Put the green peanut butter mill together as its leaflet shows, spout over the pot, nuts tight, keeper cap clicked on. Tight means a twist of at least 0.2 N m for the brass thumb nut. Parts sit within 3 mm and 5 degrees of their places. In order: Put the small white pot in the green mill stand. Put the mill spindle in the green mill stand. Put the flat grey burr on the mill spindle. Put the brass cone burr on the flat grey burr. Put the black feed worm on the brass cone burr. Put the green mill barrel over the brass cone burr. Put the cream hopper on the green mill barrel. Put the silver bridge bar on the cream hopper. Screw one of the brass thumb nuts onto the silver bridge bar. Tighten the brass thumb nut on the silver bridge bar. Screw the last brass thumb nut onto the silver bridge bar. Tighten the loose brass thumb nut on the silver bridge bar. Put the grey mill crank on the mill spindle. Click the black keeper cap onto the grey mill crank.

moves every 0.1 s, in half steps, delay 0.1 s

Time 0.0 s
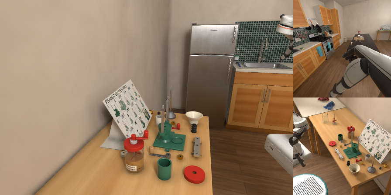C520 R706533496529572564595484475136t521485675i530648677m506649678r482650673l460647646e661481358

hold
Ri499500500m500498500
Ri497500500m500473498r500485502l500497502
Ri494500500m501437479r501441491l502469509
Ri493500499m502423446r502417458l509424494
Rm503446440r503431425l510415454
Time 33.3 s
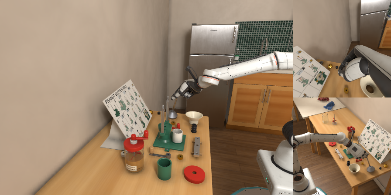C520 R541599520432571516523500597000t521559675i524575677m509563593r485560583l469558575e676532443

R491496535m500500499r500501499l501500499
R493498534t500498500m500500502r500500502l501499502
R493500531t500503499i500496499m500500504r500499504l501499503
R495500529t501509497i501491496m500500503r500499502
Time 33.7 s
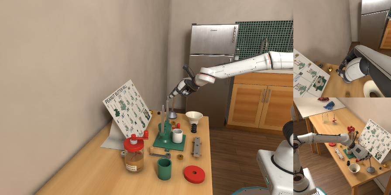C520 R539598528432571516523500597000t521557675i524577678m509563592r486560582l469558575e672533445

R495502527t501512496i502488495m500501499r500501499l500501499
R495502524t501506498i501494497m500500496r499501496l500501497
R495502521t500498501i500502501m500500496l500501497
R498502521t500497501m500500499r500500499l501500499
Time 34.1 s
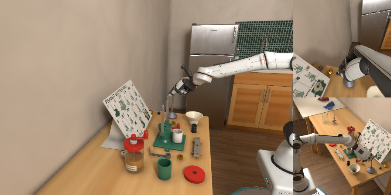C520 R537599534432571516523500597000t522559675i524576677m510563591r486560581l469559574e668534447

R498500521m500500503r500500502l501499502
R496500517t500502499i500497499m500499505r500499504l501498504
R497502514t500496501i499504501m500499507r500498506l501498505
R498502515t500500501i500500501m499499512r500498511l500498509
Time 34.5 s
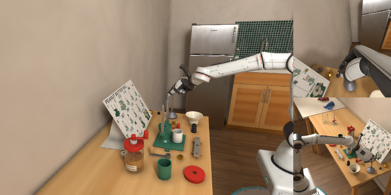C520 R536600538432571516523500597000t521557675i524577678m510562595r486559584l469557576e666534449

R499502514
Rt500503500i500496500l501499505
Rt500499500i500498500l501500501
Rt501505498i501493497m500500498r500500498l501500499
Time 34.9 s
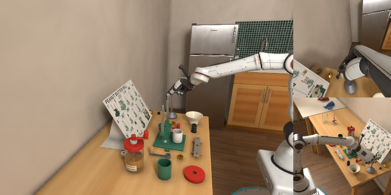C520 R536600540432571517523500597000t521557676i523577679m509562605r486557594l470555585e665535450

Rt501511496i502487495m500499495r500500496l501500496
Rt501514496i502486495r500500496l501501496
Rt501505499i501495499m500500495r500500496l501501496
Rt500501500i500499500m501500495r500500496l501501496
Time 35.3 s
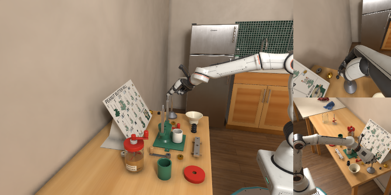C520 R536600540432571517524500597000t521558676i523574678m509561601r486557590l470556581e665535450

Rm501500496r500501496l500500497
Rt500500499i500500499m500500497l500500498
Rt500494500i500506500m500500502r500500501l501500501
Rt500485501i498517501r499501504l500499502
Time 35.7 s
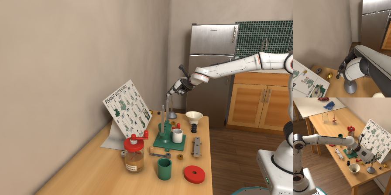C520 R536600540432571517524500597000t521557676i523576678m509561596r486558586l470556577e665535450

Rt500481501i498521501m500500503r499500505
Ri498516500m500500503r500501505l500499502
Rm499500503r500500503l501500502
Rm499500503r500500502l501500502
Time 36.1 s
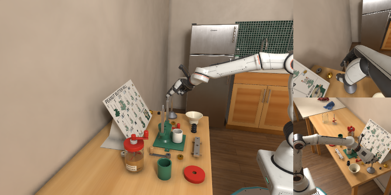C520 R536600540432571517524500597019t521538677i521596679m509561600r486558591l470555580e665535450

Rm500500503r500499502l501500503
Rm500500503
Rm500501503r500499501l500500502
hold
Rl500500501
hold
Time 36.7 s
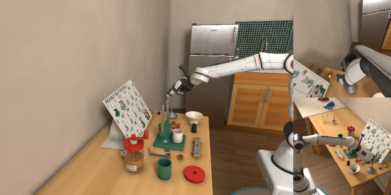C520 R536600540432571517524500597022t521537677i521598679m509562605r486557594l470555584e665535450

R507498499
R523502495
R537504490
R547506486
R551508488
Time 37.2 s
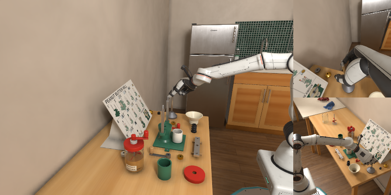C520 R540601539431571517524500597022t521537677i521598679m509562605r486557594l470555584e668534448

R551510488
R549514488
R544526489
R534542493
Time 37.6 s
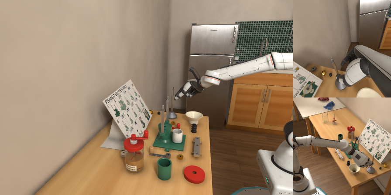C520 R551604536431571517524500597022t521537677i521598679m509562605r486557594l470555584e677532444

R519556497
R506562497
R501556499
R501540499
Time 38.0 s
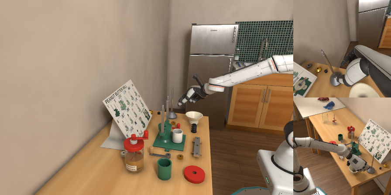C520 R555615535431571517523500597022t521537677i521598679m509562605r486557594l470555584e677532444

R501520499
hold
hold
hold
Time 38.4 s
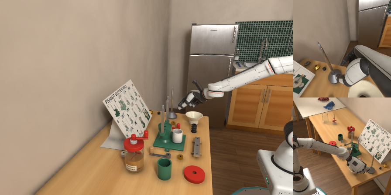C520 R555621535431571517523500597022t521537677i521598679m509562605r486557594l470555584e675533445

hold
R487500504
R473504509
R461510511
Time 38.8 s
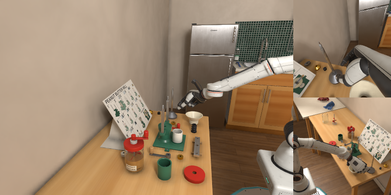C520 R553621536431571517523500597022t521537677i521598679m509562605r486557594l470555584e674533446

R459510511500500503500
R463508510
R473506506
R487502504
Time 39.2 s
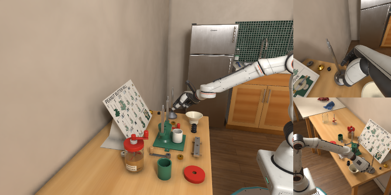C520 R544623538431571516523500597022t521537677i521598679m509562605r486557594l470555584e666534450

hold
hold
hold
R501498499t500503500i500498500
Rt500505500i500495500
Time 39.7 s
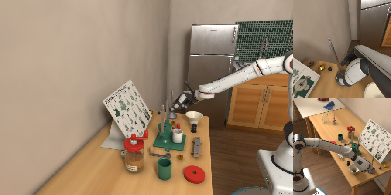C520 R543623538431570517523500597021t521537677i521598679m509562605r486557594l470555584e664535451

Rt500505500
Rt500505500i500495500
Rt500504500i500495500
Rt500504500i500495500
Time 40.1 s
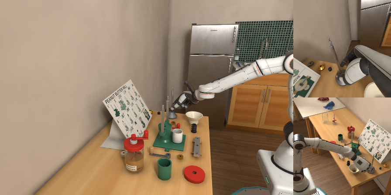C520 R543623538431570517523500597013t521543677i522593679m509562605r486557594l470555584e664535451

Rt500504500i500495500
Rt500504500i501495500
Rt500504500i501495500
Rt500504500i501495500
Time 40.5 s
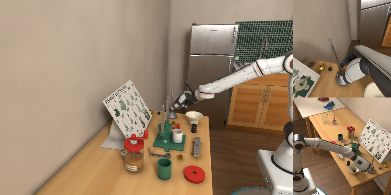C520 R543623538431570517523500597004t521548677i522587679m509562605r486557594l470555584e664535451

Rt500505500i500495500
Rt500505500i500495500
Rt499500500
Rt500505498i501494498m500500499r500500499l501500499
